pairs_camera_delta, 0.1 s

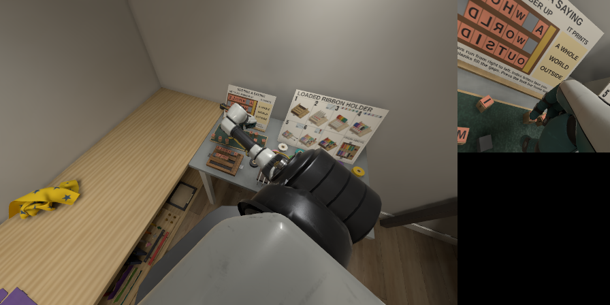R 92 -135 881, 0 57 82, 65 -63 43, 13, tips 15 27 124, 15 67 126, 6 43 74, -10 40 66, -21 39 59. Base. Head -44 55. Camera 737, 0 -57 -82

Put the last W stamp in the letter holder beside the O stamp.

position x=+2 y=+1 z=-1 rotation rx=+0.1 ry=-0.1 rz=+0.0 grip=+1 thumb thumb_x=+0 thumb_y=+0 thumb_z=+0 index index_x=+0 index_y=-1 index_z=+0 middle middle_x=+0 middle_y=+0 middle_z=-1 ring ring_x=+0 ring_y=+0 ring_z=-1 little little_x=-1 little_y=+0 little_z=+0 | base forward=+18 left=+14 turn_left=+0.5 | head pan=+0.2 tilt=+0.0
